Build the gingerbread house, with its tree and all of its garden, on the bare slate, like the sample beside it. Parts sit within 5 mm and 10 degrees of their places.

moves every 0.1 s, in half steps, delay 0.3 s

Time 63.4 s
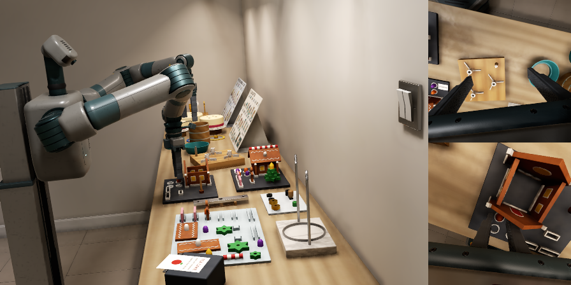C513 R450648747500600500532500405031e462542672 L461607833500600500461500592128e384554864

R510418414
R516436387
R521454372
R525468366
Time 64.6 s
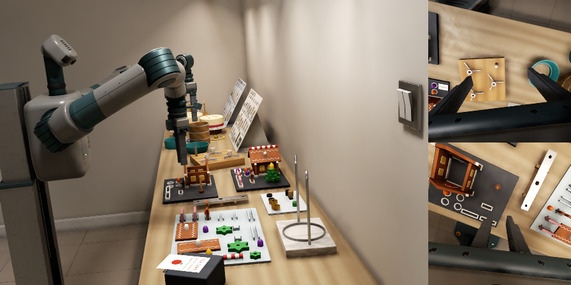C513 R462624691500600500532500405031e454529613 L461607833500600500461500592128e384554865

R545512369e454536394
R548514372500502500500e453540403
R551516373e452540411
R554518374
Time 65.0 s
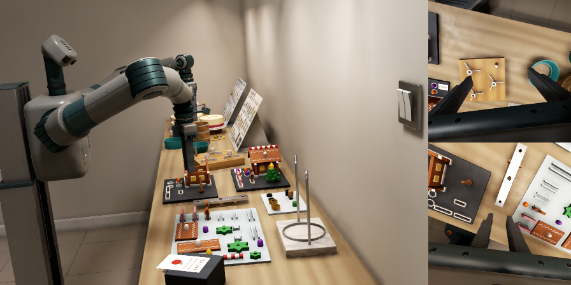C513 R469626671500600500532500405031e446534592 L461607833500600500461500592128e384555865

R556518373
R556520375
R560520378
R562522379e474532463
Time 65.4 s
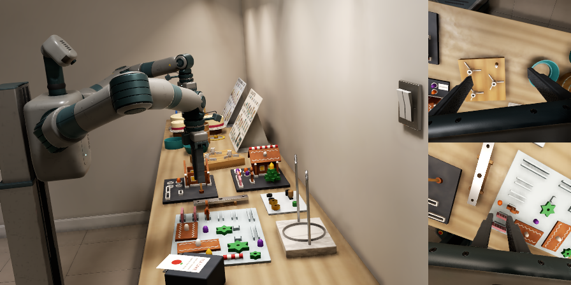C513 R478629649500600501531501405031e437542576 L461607832500600500461500592128e384555865

R566524382e480526472
R568524383
R569526385
R571526384
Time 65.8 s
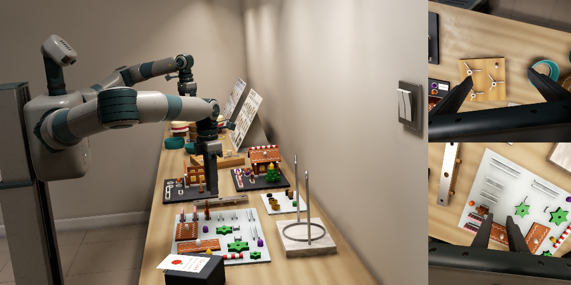C513 R489633628499600501531501405031e431548568 L461607832500600500461500592128e384554865

R572528386
R576528391
R577530394e527522519
R573530405e535518527
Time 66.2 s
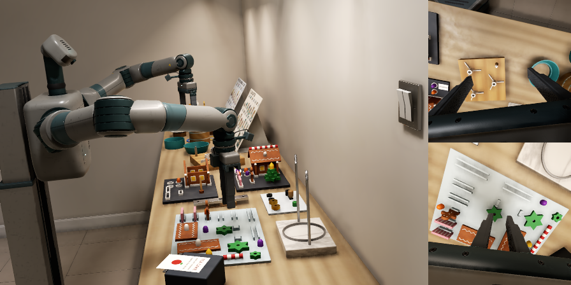C513 R502638608499600501531501405031e430553565 L461607832500600500461500592128e384554865

R563528417e535522527
R548524439e530518525
R533518460e526518520
R519510479
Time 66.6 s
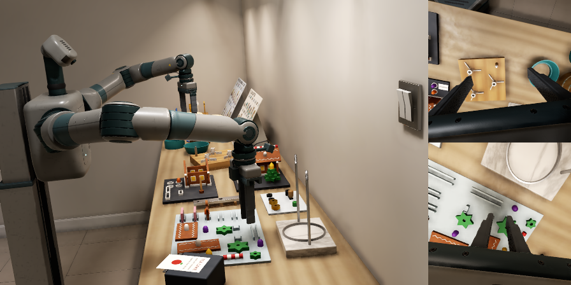C513 R515644589499600501531501405031e434557568 L461607832500600500461500592128e384555865

hold
hold
hold
R498498501
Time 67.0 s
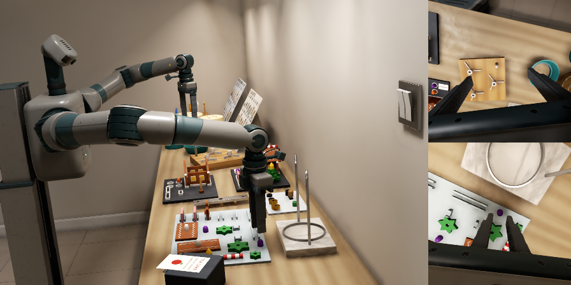C513 R519646585500600501531501405031e437560570 L461607832500600500461500592128e384554865

hold
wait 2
R497498503
hold
hold
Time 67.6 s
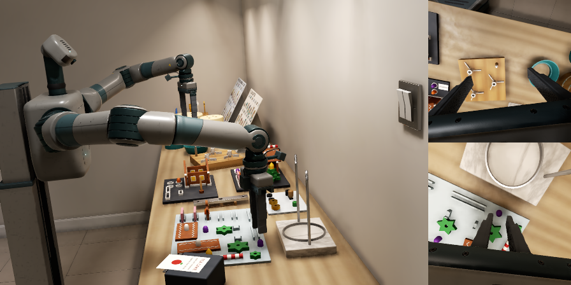C513 R519646585500600500531500405031e437560570 L461607832500600500461500592128e384554865

hold
R498512501
R498528501
R498544501
R498552501
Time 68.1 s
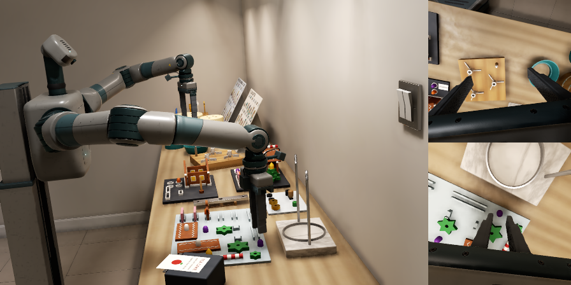C513 R519646585500600500531500405031e437560570 L461607832500600500461500592128e384554865

R498544501
R497532499
hold
R497506499
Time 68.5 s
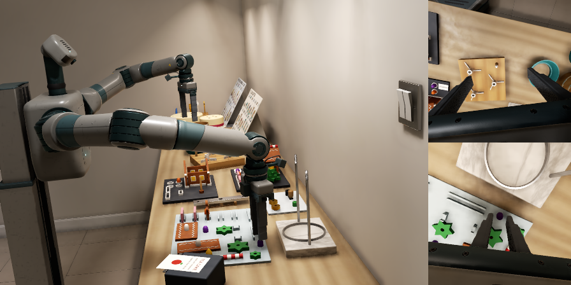C513 R519654585500600500531500405031e438563571 L461607832500600500461500592128e384554865

hold
hold
R498498501
hold
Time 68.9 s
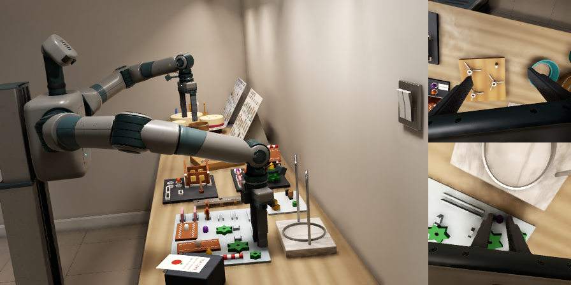C513 R519657585500600500531500405031e438565571 L461607832500600500461500592128e384554865

R498498501500500500497
R498498501500500500496
hold
R498498501499500498497
hold
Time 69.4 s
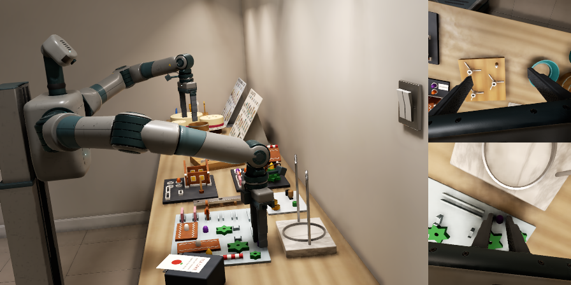C513 R519657585500600500531500405027e438565571 L461607832500600500461500592128e384554865

R497496499500500500497
hold
R498498501500500500497
hold
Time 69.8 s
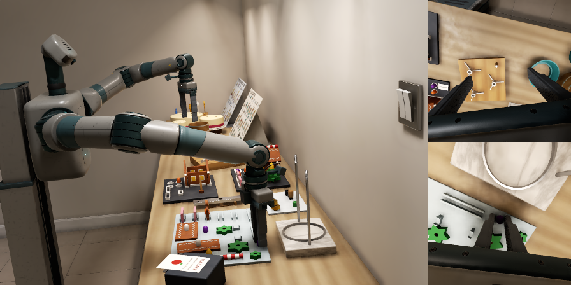C513 R519657585500600500531500405021e438564571 L461607832500600500461500592128e384554865

R498498501500500500497
hold
hold
R496490502
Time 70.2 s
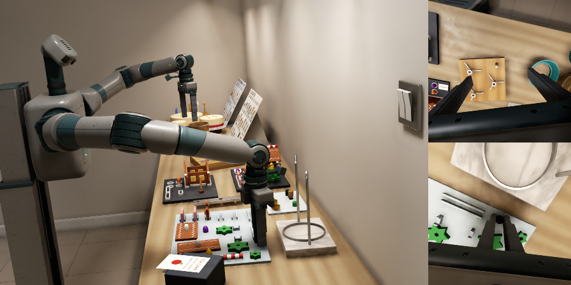C513 R519657586500600500531500405016e438565571 L461607832500600500461500592128e384554865

R494474502
R485452515
R468434533
R448428558
R431434579
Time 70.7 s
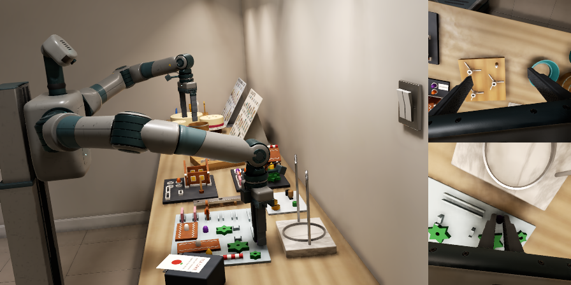C513 R519655586500600500531500405016e437563570 L461607832500600500461500592128e384554865

R422446593e468484476
R417458602e479486485
R416468606
R415474609
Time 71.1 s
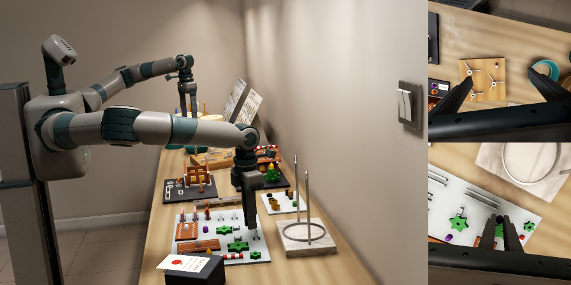C513 R510644596501600500531500405016e431557565 L461607832500600500461500592128e384554865

R416480611
R418484614
R420488615e527478530
R424492618e535474537
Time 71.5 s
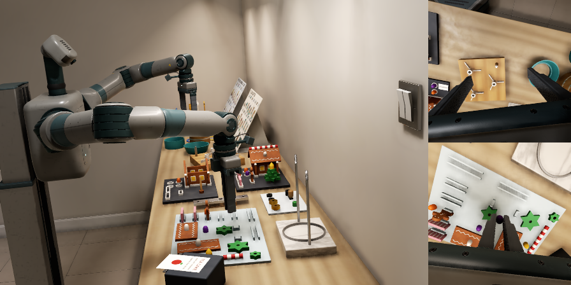C513 R496638614501600500531499405016e429555564 L461607832500600500461500592128e384555865

R426494619501498502500e543474545
R428496619e548476554
R429498621e554476562
R431500622e559474573
